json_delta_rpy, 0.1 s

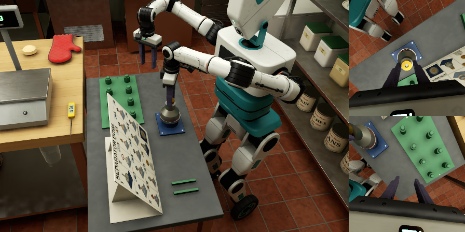R 381 -337 1062, 0 0 -100, 45 -89 0, 54. L 407 -82 1034, -1 0 -100, 68 73 0, 44. Base. Camera 967 785 1953, -40 -59 -70, -85 53 4

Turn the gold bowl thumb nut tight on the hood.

{"left": {"rotation": {"roll": 0.0, "pitch": 0.0, "yaw": 12.2}}}
